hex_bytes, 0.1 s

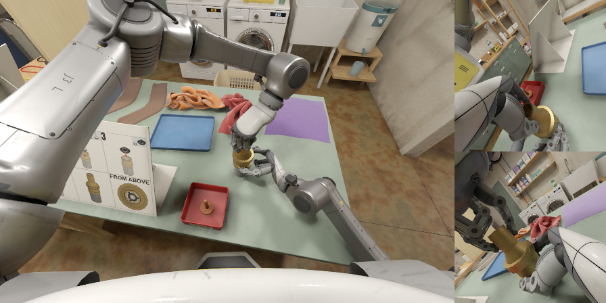R 56 515 338, -93 31 22, 23 0 97, 56, tips 13 18 134, 25 89 139, 8 92 135, -11 46 61. L 50 433 342, 1 100 -1, 78 0 62, 16, tips 15 -28 134, 17 -72 135, 7 -48 68, -11 -47 60. Camera 592, 0 80 59, 100 0 0

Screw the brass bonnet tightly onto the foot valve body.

80080080080080080099B8008008008008008008008008008008008008008008007F1814ACCFD3800800800800800800800800800800800800
